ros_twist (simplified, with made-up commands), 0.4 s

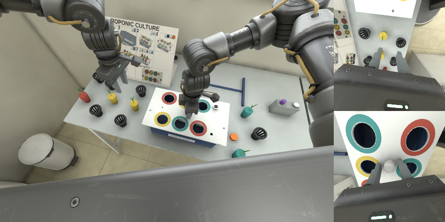R 421 -138 958, -1 0 -100, -99 11 0, 44. L 500 121 1082, 0 0 -100, -87 50 0, 38. Base. Camera 116 -8 1532, 49 -6 -87, -12 -99 0

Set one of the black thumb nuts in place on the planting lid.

right_twist: {linear: {x: 0.001, y: -0.001, z: 0.017}, angular: {x: 0.00, y: 0.00, z: 0.00}}
right_gripper: {position: 0.044}
left_twist: {linear: {x: 0.000, y: 0.000, z: 0.000}, angular: {x: 0.00, y: 0.00, z: 0.00}}
left_gripper: {position: 0.038}
cmd_vel: {linear: {x: 0.000, y: 0.000}, angular: {z: 0.000}}
